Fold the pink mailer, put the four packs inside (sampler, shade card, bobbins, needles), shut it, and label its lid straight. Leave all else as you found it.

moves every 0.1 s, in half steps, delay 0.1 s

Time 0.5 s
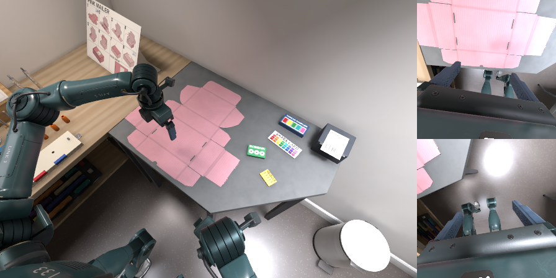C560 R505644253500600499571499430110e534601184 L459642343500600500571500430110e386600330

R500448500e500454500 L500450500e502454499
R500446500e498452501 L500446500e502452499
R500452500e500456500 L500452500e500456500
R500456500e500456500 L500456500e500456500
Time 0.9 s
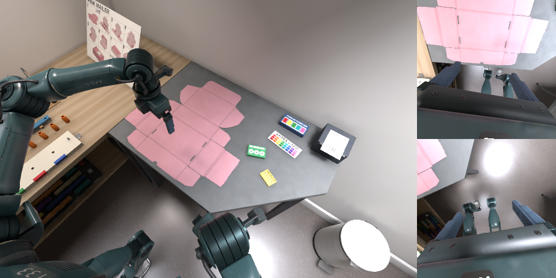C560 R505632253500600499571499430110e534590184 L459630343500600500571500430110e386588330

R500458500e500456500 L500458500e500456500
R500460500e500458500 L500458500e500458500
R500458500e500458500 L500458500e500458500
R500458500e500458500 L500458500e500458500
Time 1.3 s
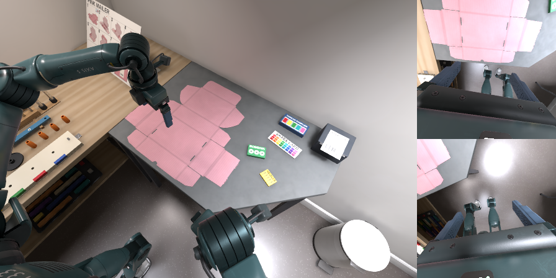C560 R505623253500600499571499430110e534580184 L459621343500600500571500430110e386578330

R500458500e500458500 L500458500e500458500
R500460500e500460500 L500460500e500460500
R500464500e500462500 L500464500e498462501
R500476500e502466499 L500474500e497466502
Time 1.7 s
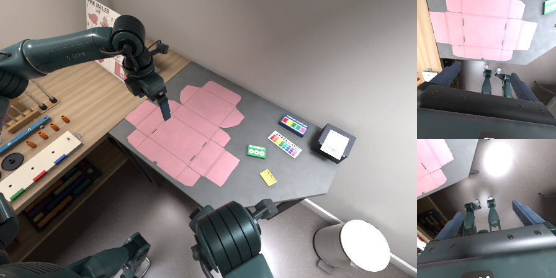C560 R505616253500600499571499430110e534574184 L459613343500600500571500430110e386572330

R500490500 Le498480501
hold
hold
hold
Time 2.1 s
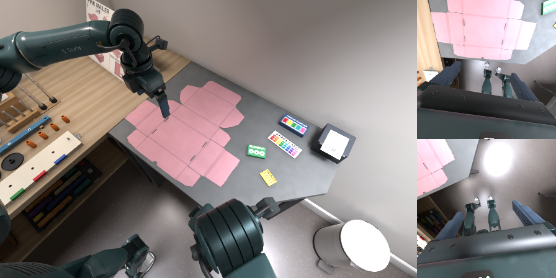C560 R505614253500600499571499430110e535569184 L459611343500600500571500430110e386567330

hold
L500498500
B502503501
B506508504
B511514507
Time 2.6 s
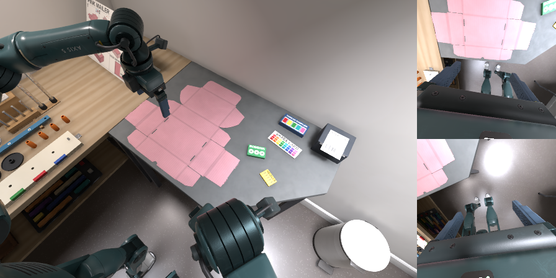C560 R505614253500600500571499430110e534569186 L459611343500600500571500430110e385567331

B515519509
B519524511
B523529513
B525533515
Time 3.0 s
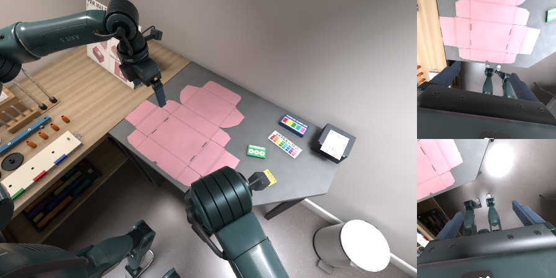C560 R502614267500600500573499432110e533569202 L453611356500600500573500432110e380567343

B527535517
B528536518
B528537517
B528537517
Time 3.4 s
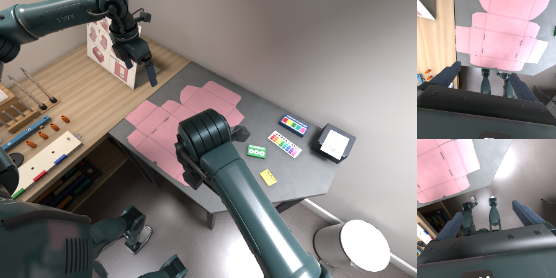C560 R496614291500600499577499436110e531569228 L443611377500600500577500436110e370567360

B527535516
B525532516
B522529514
B519524511
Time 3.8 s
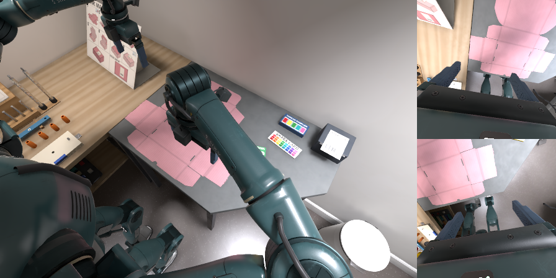C560 R490614313501600499580499440110e527569251 L432611396500600499580500439110e361567376

B515519509
B511514507
B506508504
hold
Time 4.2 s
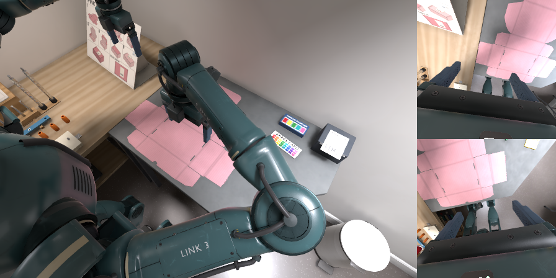C560 R486614324501600499581499442110e525569260 L427611406500600499581500441110e357567382

hold
R485508480495510524460 L508508484487490488460
R467516468489520548460 L513518475472480475460
R458512467487526562460 L519520473462474466460
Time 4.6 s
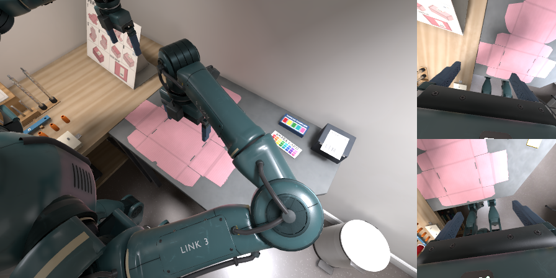C560 R484614323494600498580503440110e526571260 L427611405503600496582495444107e355568383

R456500473487532568460 L528512473459468463460
R461484484489540572460 L534500477454462461460
R468470496488546576460 L537488485450456458460
R482452514490554580460e508540436 L540474498449450456460e457534496
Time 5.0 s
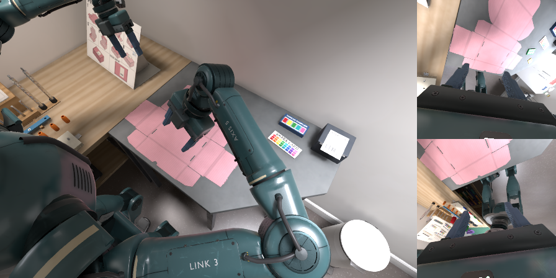C560 R475614317442581498549533419070e531584246 L433614399537588469586455476066e345579384

R500440532490560580460 L542462513447446455460
R528428553491566577460 L545448531445442456460
R555424570493570577460 L545438551445438456460
R587422585493576572462 L542428569445436456465
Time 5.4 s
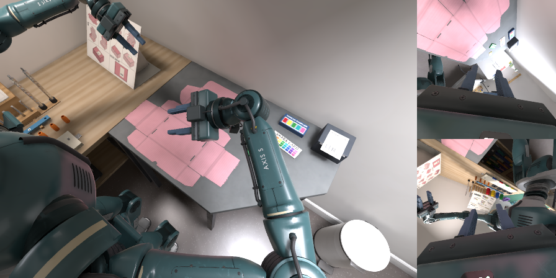C560 R477600326412538529486538408034e531591234 L443605403575555464565431532030e338586383

R612424594493578568500e497514471 L538422582445436456500
R636428600494578563500e498504486 L536418593443438456500
R653434603493578561500e501502508 L535416600443438456500
R664440603494576559500e504502524 L533418601444442458500
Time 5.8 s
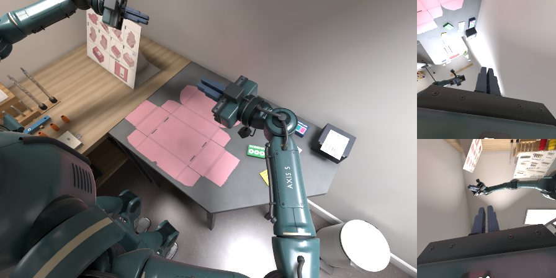C560 R502585346433501574426511433000e530593231 L451588422598517491517442580000e337590383

R664446599496572558500e505496539 L530424598442446459500
R659454592497570560500 L528436594439448458500
R651466587497566562500 L527454586435452458500
R637486580497564566500 L526480580431454459500
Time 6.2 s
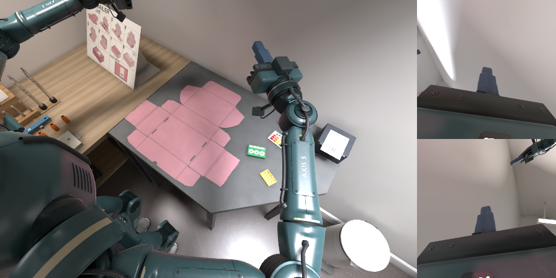C560 R537575366482486597407471479000e531592241 L457573442595491529470484594000e344589385

R620510571495560567500 L526508574426456461500
R597542562491556568500 L527546560422460467500
R576572553487552573500 L525580546415462472500e554488506
R549610540481548575500 L524620527412462480500e551494503
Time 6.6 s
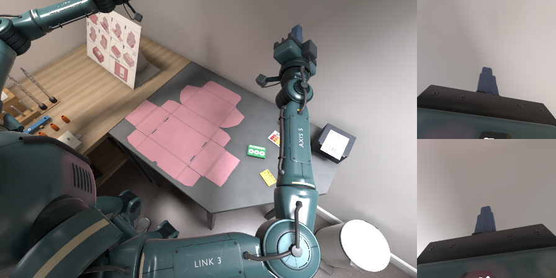C560 R559578379525492596427433513000e530589252 L461576456581491558449537577000e352587386

R524640527474544573500 L521652509409464488500
R495670509465540573500 L513674484408464497500
R470684491459538573500 L501690461407464506500
R447692470453534569500 L486698434408464514500
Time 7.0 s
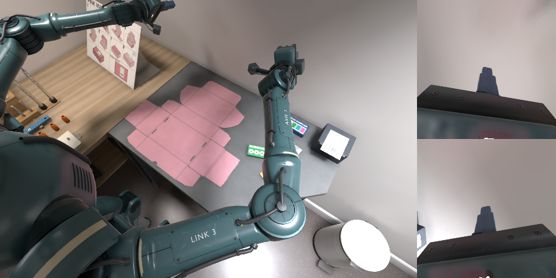C560 R566606384550530581480413544000e528588264 L465606458563528572440577522000e362587386

R428688452449528566500e492518523 L473692414411464520500e534526499
R412678433446524563500e489526526 L459680396416466526500e528528499
R404662419443522560500e490534524 L448662385422468530500e526530496
R396640411443518556500e491536519 L440636380428470534500
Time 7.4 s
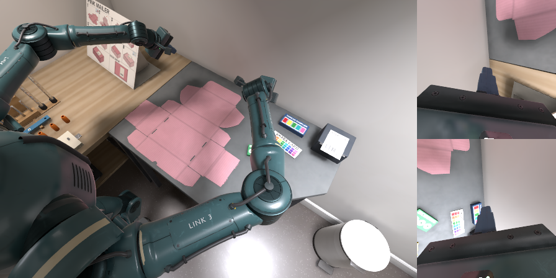C560 R549650372536581546537443573000e525595273 L458651438535581547433556451000e370594386

R396614406447514550500e493532514 L436610381434472534500
R401590407449512545500 L436586388442474533500
R414564417455510538500 L442562401452478531500
R447534450472506522500 L465534441471488519500
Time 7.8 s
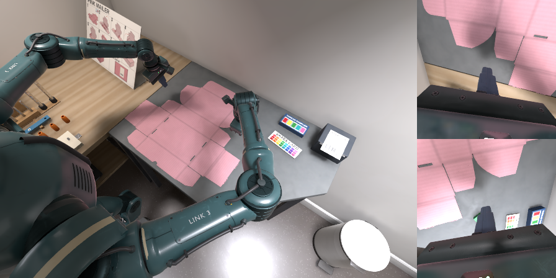C560 R531671355510599512556485581000e524600274 L446671416509599513437516424000e372599386

R480512482 L489510479488496507500
hold
hold
hold
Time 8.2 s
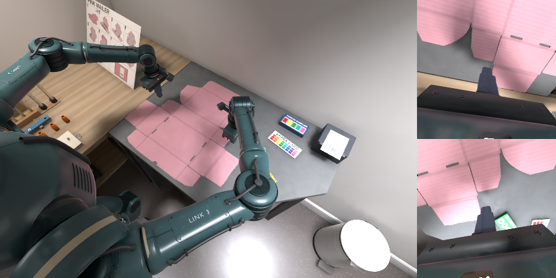C560 R524676348500600500559500581000e523603275 L442675408500600500441500419000e373601385

hold
R501500502 L499500503
R502500504 L500500504
hold
hold
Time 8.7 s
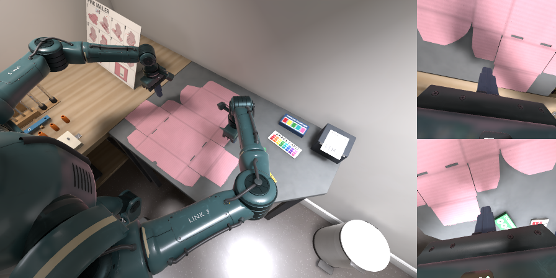C560 R524676349500600500559500581000e523603275 L442675409501600500441500419000e373601385

hold
R500524504 L493524505
R499548509 L489546511
R498560512 L487558516
R500554511 L491554515
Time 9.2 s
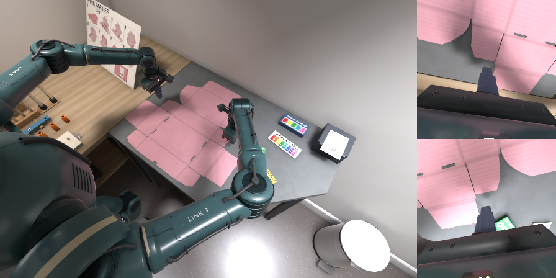C560 R524682350500600500559500581000e521607278 L440681410500600500441500419000e373606384

R500542506 L492542508
R502530504 L497528503
R501522502 L499520503
R500518500e496502506 L500516500
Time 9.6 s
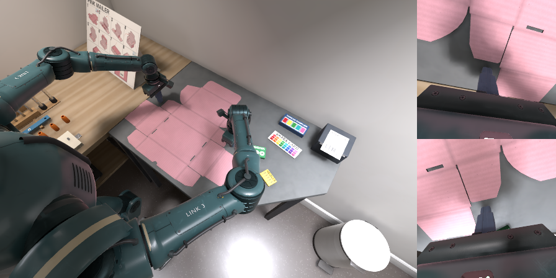C560 R524690351500600500559500581000e518611280 L439690412500600500441500419000e374609383

L500510500
L500508500
hold
hold
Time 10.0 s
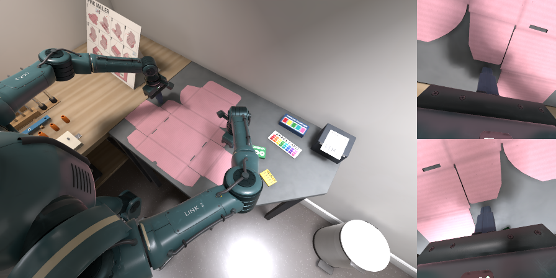C560 R524691351500600500559500581000e518611280 L439691412501600500441501419000e375610383

R493508505 L507506497
R488508512 L515506494500498500500
R481506517 L522504491
R479504517 L526502489500500500500
R482498514497498497500 L518496492502500504500e521490498
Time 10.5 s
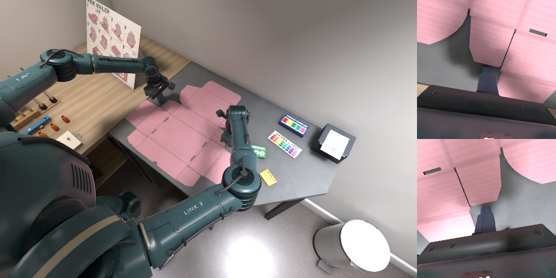C560 R523691352501600500559500580000e517611282 L441691411500600501441500419000e377610383

R488492507494498492500 L509490496506500508500
R490486506490498487500 L507484495510500513500
R492482506489500485500 L508480492513500516500
R490480508486500482500 L510480492514500518500
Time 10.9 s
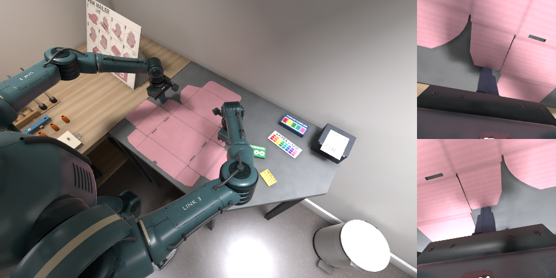C560 R521689353509599493559500581000e515609286 L442689411491599507442500419000e382607382

R490480506485500480500 L511480491515500520500
R488480507485498478500 L511480491515500522500
R486478508482498477500 L513478490516502524500
R485478511480500473500 L515478489517502525500
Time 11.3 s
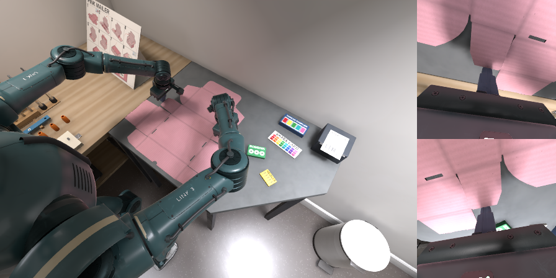C560 R521686354523596483559500581000e511607292 L443685411477596517442500419000e389605380

R487480510482500477500 L513480490516500524500
R502488499497500497500e498486501 L498488501503500503500
R516500487515498520500 L483500511485500480500
R518514486523500529500 L480514515479500470500
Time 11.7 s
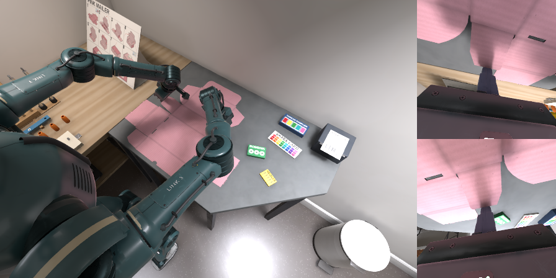C560 R521682354534591475559501581000e508605295 L443681410466591525441500419000e392604379

R508528492524500531500 L490528506478500468500
R502534499522500532500 L498534501476500469500e450514514
R501530502524500531500 L501532502476500469500
R500522500524500531500 L502522499478500468500
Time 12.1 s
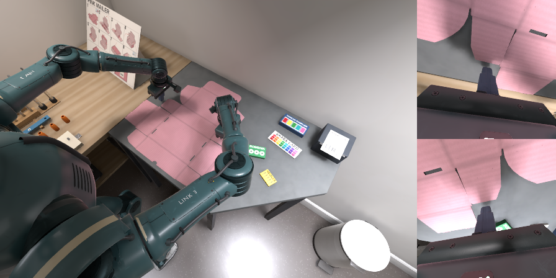C560 R522688353512599490558501581000e516608285 L441687412488599509442500419000e381606383

R498514501521500530500 L501516497479500470500
R492506508516500524500 L508506494484500476500
R487502510512500514500 L512502493489500485500
R490496508 L512496493
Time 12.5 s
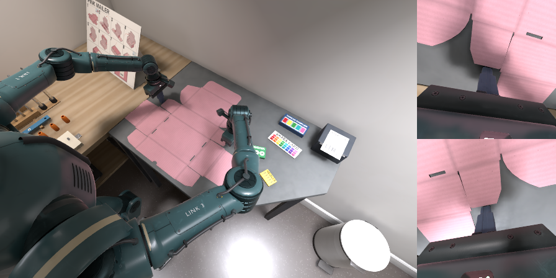C560 R522690353494600503559501581000e518611280 L442690411506600496442500419000e375610383

R490490506 L510490492
R486480508 L513480490
R483474511 L514474488
R479470513 L520470485
